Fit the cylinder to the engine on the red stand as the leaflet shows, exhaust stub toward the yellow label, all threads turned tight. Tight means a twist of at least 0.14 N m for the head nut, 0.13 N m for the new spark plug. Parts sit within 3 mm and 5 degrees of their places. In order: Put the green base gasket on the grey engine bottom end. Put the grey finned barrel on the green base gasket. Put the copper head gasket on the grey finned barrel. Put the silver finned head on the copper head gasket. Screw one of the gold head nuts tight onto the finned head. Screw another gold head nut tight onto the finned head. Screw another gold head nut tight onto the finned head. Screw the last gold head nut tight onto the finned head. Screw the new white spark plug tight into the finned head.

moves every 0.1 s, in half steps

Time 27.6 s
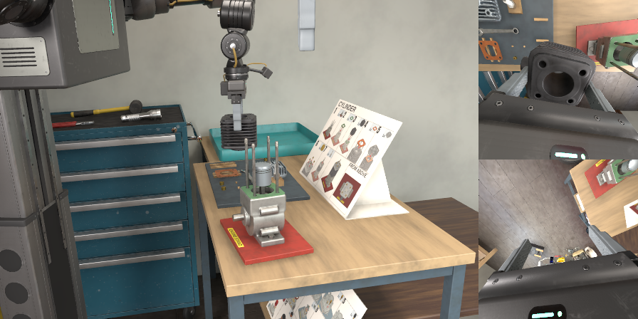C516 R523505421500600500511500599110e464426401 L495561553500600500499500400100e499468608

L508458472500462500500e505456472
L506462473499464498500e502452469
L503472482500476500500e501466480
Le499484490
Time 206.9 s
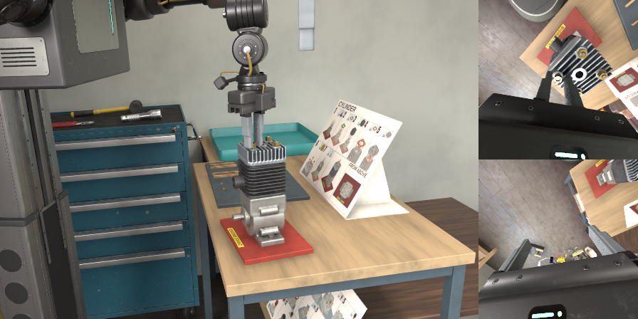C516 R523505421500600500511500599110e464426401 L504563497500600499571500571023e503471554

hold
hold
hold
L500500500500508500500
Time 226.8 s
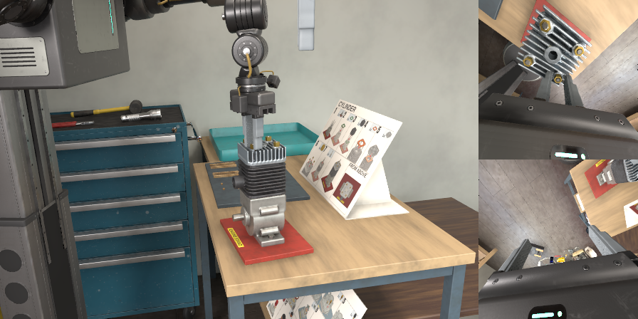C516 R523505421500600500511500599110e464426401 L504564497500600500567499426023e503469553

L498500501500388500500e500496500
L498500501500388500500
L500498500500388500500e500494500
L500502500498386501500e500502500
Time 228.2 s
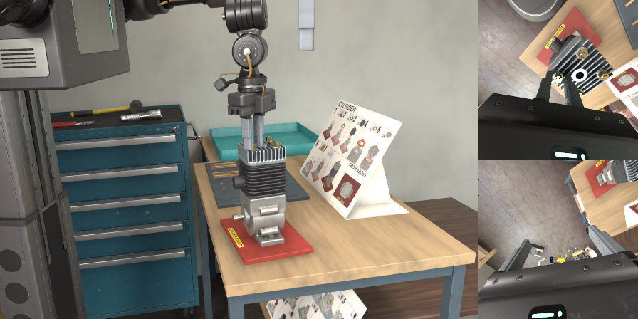C516 R523505421500600500511500599110e464426402 L504564497500600500571500570023e503470553

hold
hold
hold
L500500500500522500500
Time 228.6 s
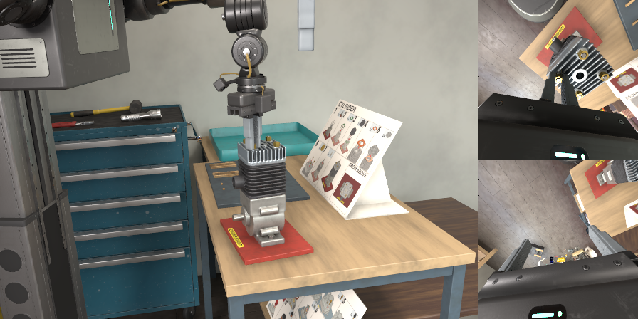C516 R523505421500600500511500599110e464426402 L504564497500600500571500570012e503470553

L500500500500562500496
L500500500500592500500e495476488
L500500500500604500500
L500500500502606499500
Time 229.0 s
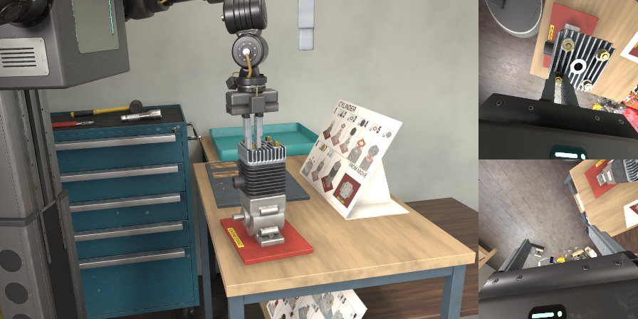C516 R523505421500600500511500599110e464426401 L504564497500600500598500521012e502466552

L500500500502604499500
L500500500500604500500e494472490
L500500500499604498500
L500500500500604497500
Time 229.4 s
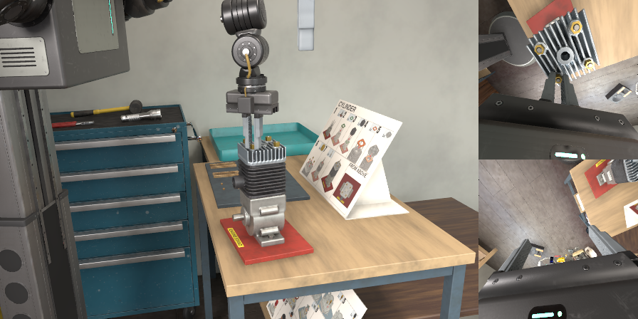C516 R523505421500600500511500599110e464426401 L504564497500600500590500457012e501461549

L500500500502604499500e491474484
L500500500500604500500
L500500500500606500500
L500500500500606500500
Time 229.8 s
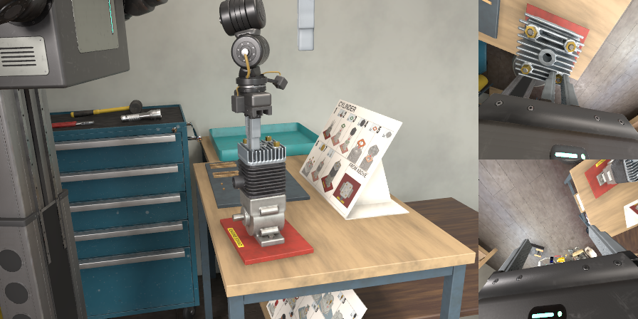C516 R523505421500600500511500599110e464426401 L504564497500600500537500407012e499457547

L500500500499604498500e495488494
L500500500499602498500e500502500
L500500500499604498500e501504502
L498500501500604500500e503506503
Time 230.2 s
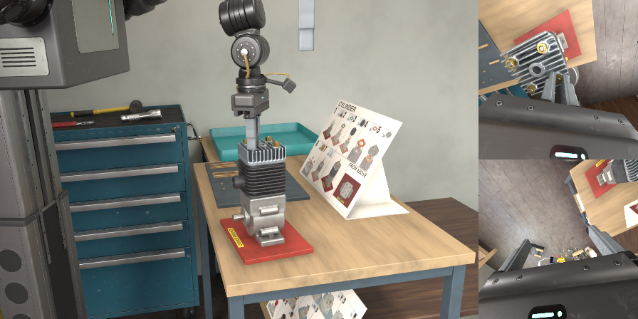C516 R523505421500600500511500599110e464426401 L504564497500600500456500410012e499455546

L498500501500606500500
L498500501500604500500e501504502
L498500501500604500500
L500500500500582500500
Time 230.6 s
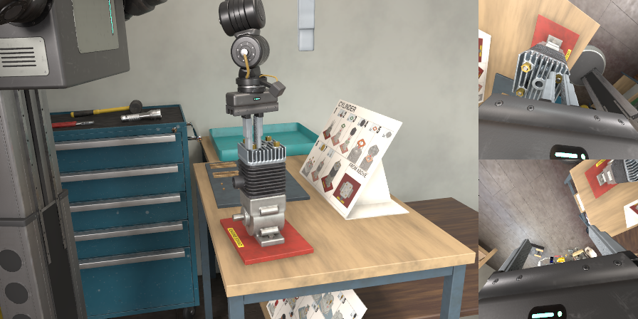C516 R523505421500600500511500599110e464426401 L504564497500600500410500456012e499455546

L500500500500542500500
hold
hold
L500500500500524500500e506514510
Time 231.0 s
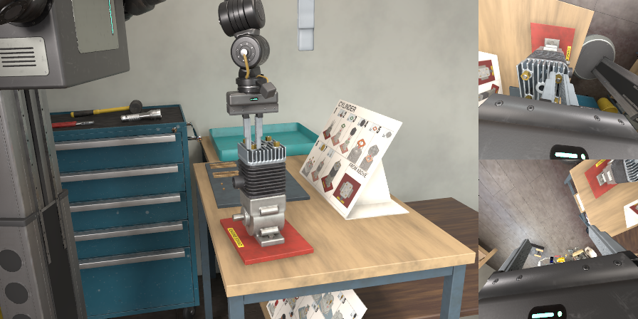C516 R523505421500600500511500599110e464426401 L504564497500600500401500483012e498454545

L498500501500550500500
L498500501500562500500
L500500500500562500500e501502502
L500500500500562500500
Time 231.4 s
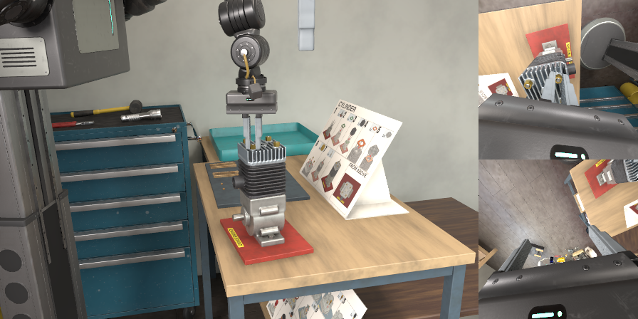C516 R523505421500600500511500599110e464426401 L504564497500600500402500522012e499455546

L500500500500564500500e500500500
L500500500500564500500e502502506
L500500500500564500500e504506507
L500500500500564500500
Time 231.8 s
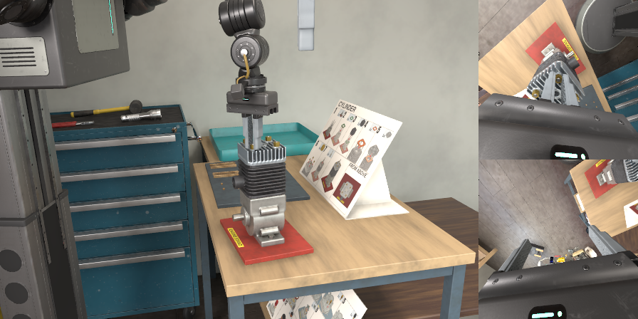C516 R523505421500600500511500599110e464426401 L504564497500600500421500562012e499456546

L500500500500560500500
L500500500500540500500
L500500500500518500504
hold
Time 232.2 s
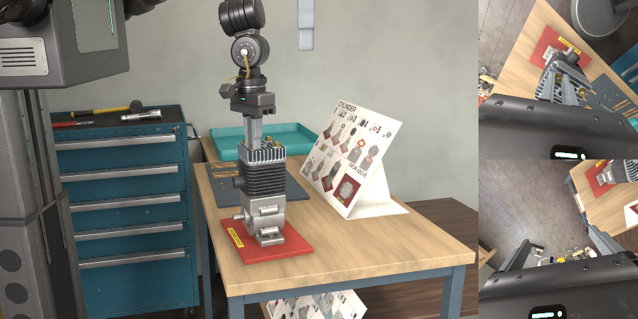C516 R522505421500600500511500599110e464426401 L504564497500600500441500581013e499455545

hold
hold
hold
L500500500500500500522
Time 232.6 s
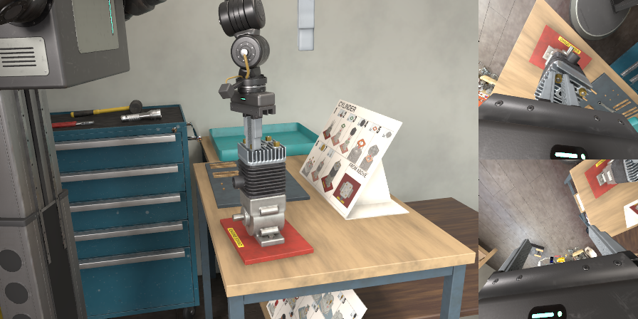C516 R523505421500600500511500599110e464426401 L504564497500600500442500581021e499455545

hold
hold
hold
L500486503500498500500
L500464506500494500500
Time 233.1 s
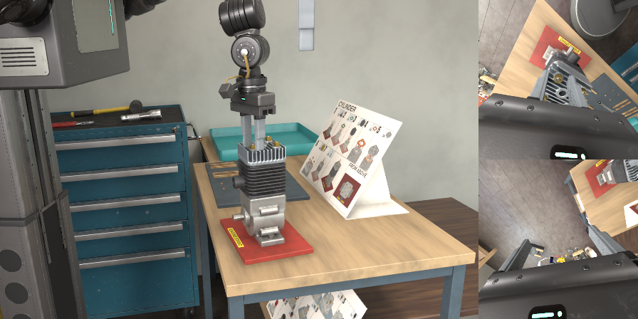C516 R523505421500600500511500599110e464426401 L504563497500600500441500581035e499454546

L503446519499484498500
L506444537500472500500
L510452557500462500500
L515464569500458500500
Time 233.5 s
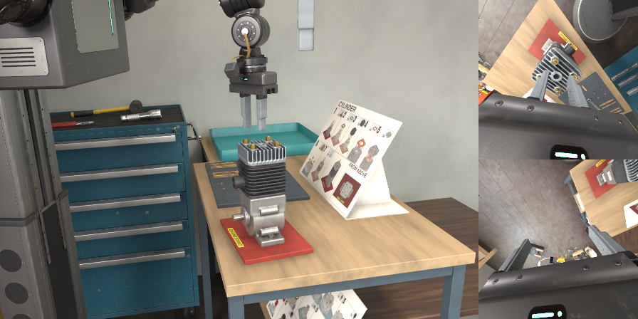C516 R522505421500600500511500599110e464426401 L505552504501600500428501569035e499446555

L516480576500458500500
L517494578500460500500
L516506576501460502500
L516514576501460502500
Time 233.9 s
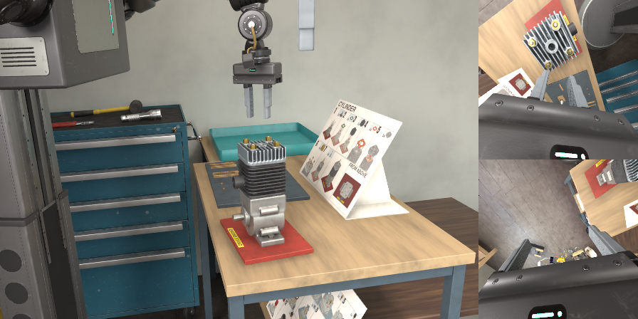C516 R523505421500600500511500599110e464426401 L508550520501600500411501545035e500445570

L515520575500460500500
L516522576500460500500e501514565
L516526576500460500500
L516528573500460500500
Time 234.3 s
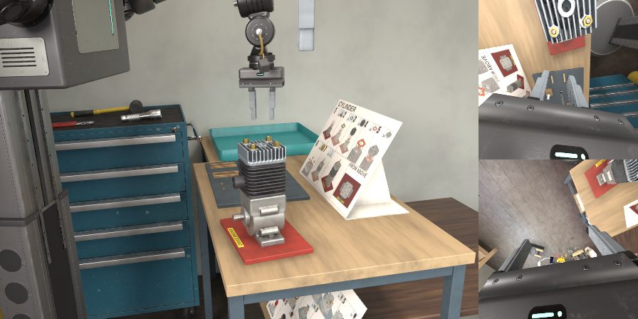C516 R523505421500600500511500599110e464426401 L512555535500600500401500517035e501449584

L515532572500460500500e501546574
L515532569500460500500e498548574
L515534569500460500500e493536565
L515536569500460500500
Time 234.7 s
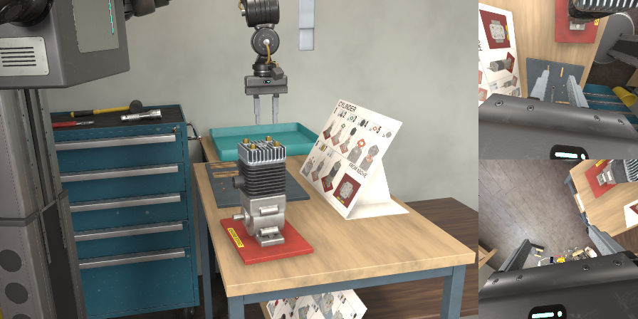C516 R523505421500600500511500599110e464426401 L515562550500600499401500488035e500457599

L515536569500460500500e487536561
L514538568500460500500e486548563
L515538569500460500500e483548560
L512540569500460500500
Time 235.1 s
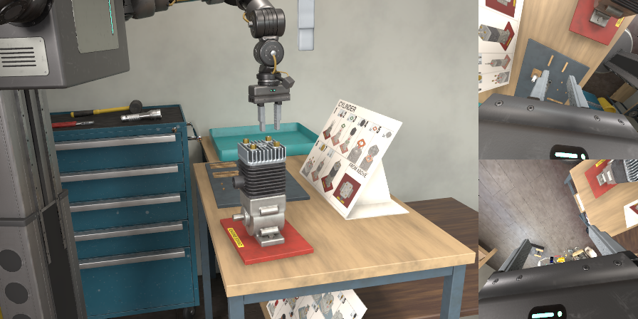C516 R523505421500600500511500599110e464426401 L518570564500600500408500460035e497466611

L515540566500460500500
L514544565500460500500e478552548
L513544563502460499500
L513546563502460499500
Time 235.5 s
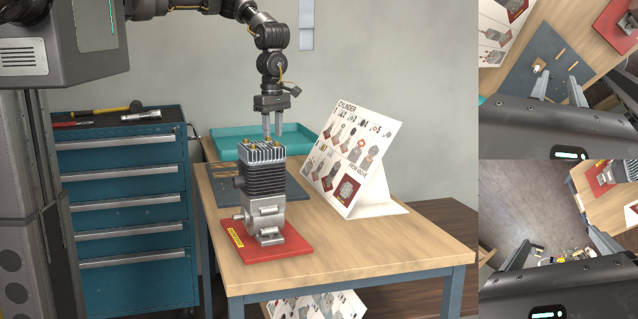C516 R523505421500600500511500599110e464426401 L521579578500600500424500435035e493475621

L513548560500460500500
L511552559500460500500
L512554556500460500500
L512558550499460498500
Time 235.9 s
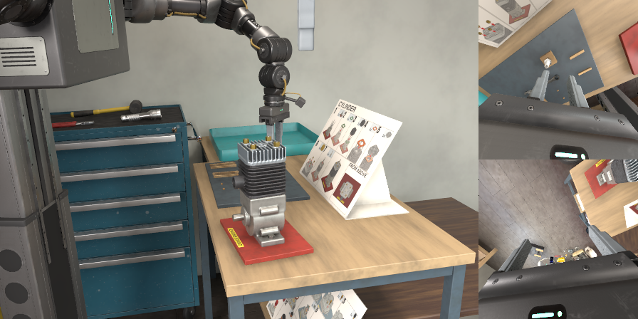C516 R523505421500600500511500599110e464426401 L523588589500600500442500418035e489483626

L509560540499462498500
L505554524502468499500
L503538513502478499500
L501518504
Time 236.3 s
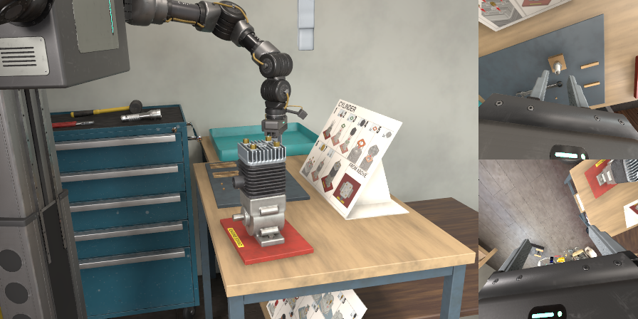C516 R523505421500600500511500599110e464426401 L525600597500600500466500406035e488491626

hold
hold
hold
L498512501500506500500
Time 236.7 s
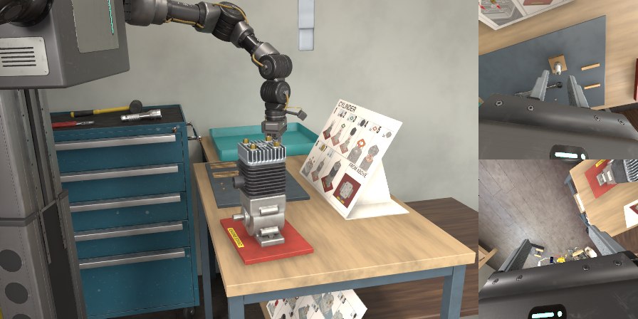C516 R522505421500600500511500599110e464426401 L525601597501600500467500406035e488491626

L497526500501510502500
L497538500501508502500
L499540498
L500542500
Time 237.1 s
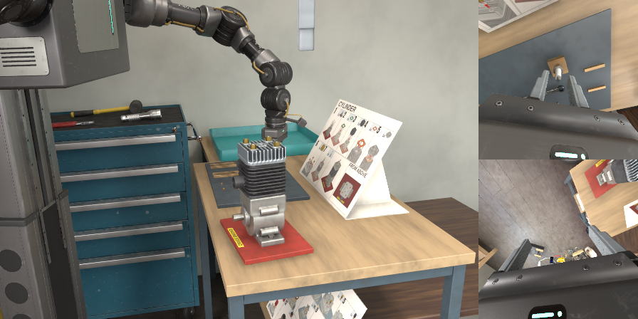C516 R523505421500600500511500599110e464426401 L524606597500600500463500407035e489495624

L500540500
L500538500
L499534498
L500522500
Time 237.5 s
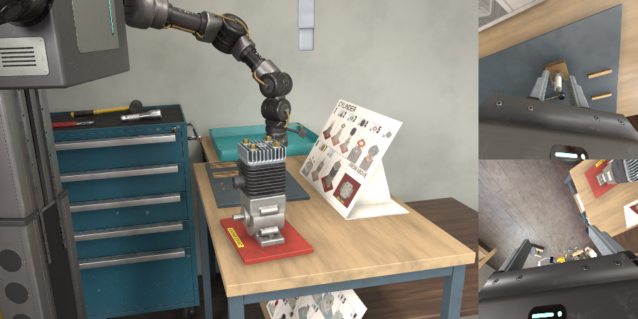C516 R523505421500600500511500599110e464426401 L524615597500600500463500407035e489501620

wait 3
L500500500500500500497
L500500500
hold
hold
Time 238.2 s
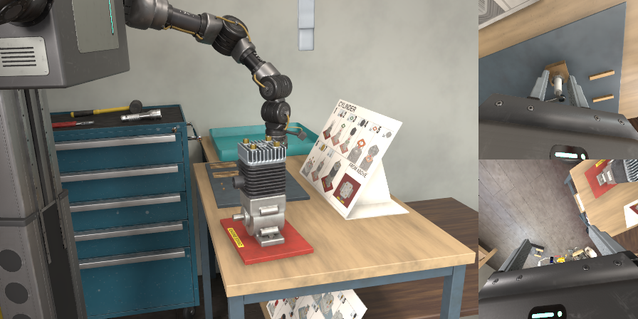C516 R523505421500600500511500599110e464426401 L524617597500600500463500407035e489502620

hold
hold
L500498500500500500497
L500500500500500500497
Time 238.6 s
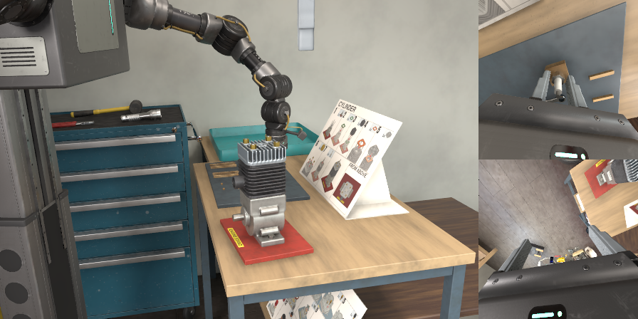C516 R523505421500600500511500599110e464426401 L524616597500600500463500407029e489502620

L500500500500500500497
L499500498500500500497
L499500498500500500497
L500500500500500500497
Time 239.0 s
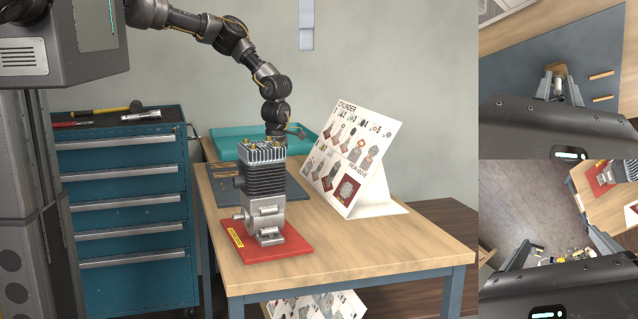C516 R523505421500600500511500599110e464426401 L524617597500600500463500407023e489502620

L500500500500500500497
L500498500500500500497
L500500500500500500497
L500500500500500500497
hold
L500500500500500500497
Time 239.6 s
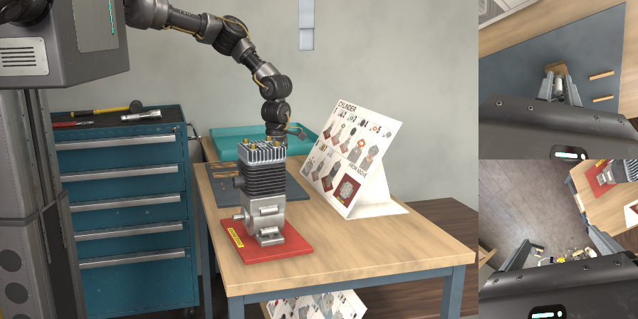C516 R523505421500600500511500599110e464426401 L524617597500600500463500407020e489502620

L500486500
L500462500e500468516
L500442497499492498500e500456521
L496436493500480500500
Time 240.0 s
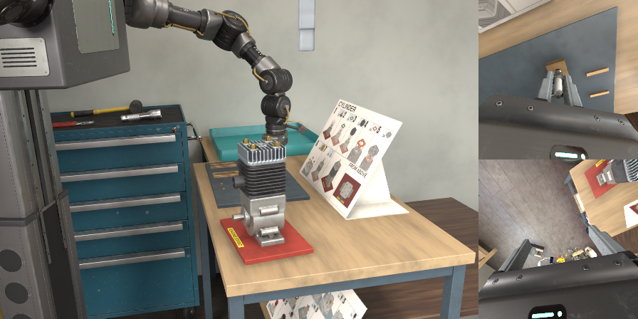C516 R523505421500600500511500599110e464426401 L524610596500600500464500407020e489497623

L495436485500468500500
L494440478500462500500
L495442473500460500500
L494446468501460502500
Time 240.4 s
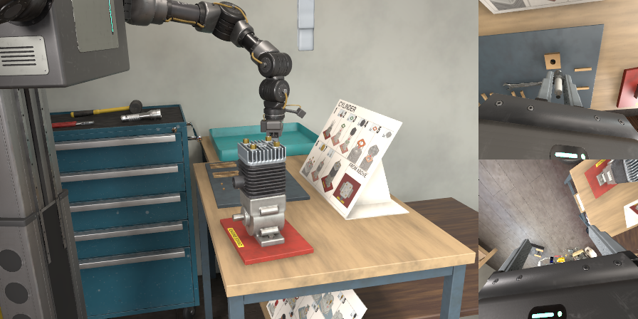C516 R523505421500600500511500599110e464426401 L523597592500600500489500401020e488490626

L495448464500460500500
L493448461498460501500
L491450460498460501500
L492452457501460502500
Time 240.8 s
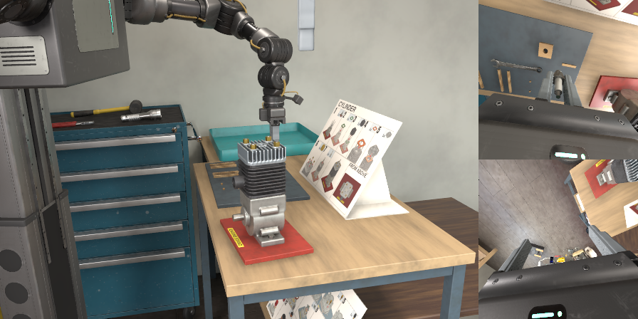C516 R523505421500600500511500599110e464425401 L522587585500600500518500402020e489486626

L492454454501460502500
L492454454500460500500
L490456455500460500500e516480478
L492456454500460500500e517478474
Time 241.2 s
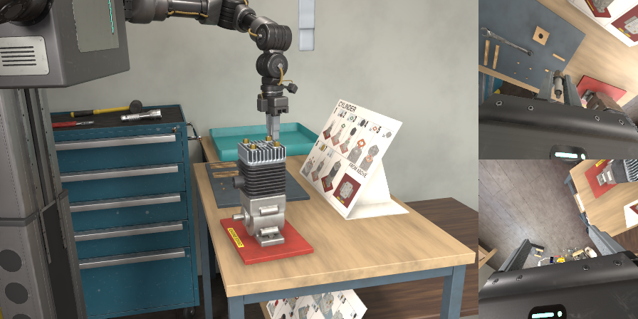C516 R523505421500600500511500599110e464426401 L520577575500600500545500411020e492483622

L491456453498460501500e520470472
L491458453498460501500e519462470
Re500500500 L491458453500460500500e519458465
L491458450500460500500e518456463
